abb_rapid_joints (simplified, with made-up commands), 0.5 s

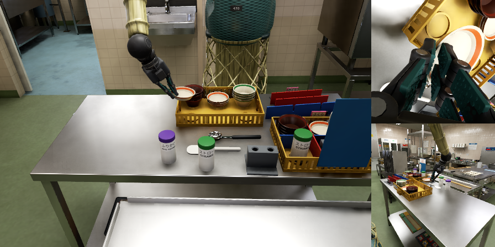R joints 122 20 15 87 -3 -54 -40, 777 -204 166, -26 38 -89, -55 70 46, 7. Torso joints 756. Base. Camera 1756 103 697, -80 -21 -56, -22 97 -4
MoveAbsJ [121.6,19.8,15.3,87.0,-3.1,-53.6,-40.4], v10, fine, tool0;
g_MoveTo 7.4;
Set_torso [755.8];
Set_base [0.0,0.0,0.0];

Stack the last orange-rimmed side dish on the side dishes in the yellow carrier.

MoveAbsJ [124.9,14.4,17.9,98.7,-6.8,-49.4,-44.5], v300, fine, tool0;
g_MoveTo 0.0;
Set_torso [755.0];
Set_base [0.2,0.0,0.0];
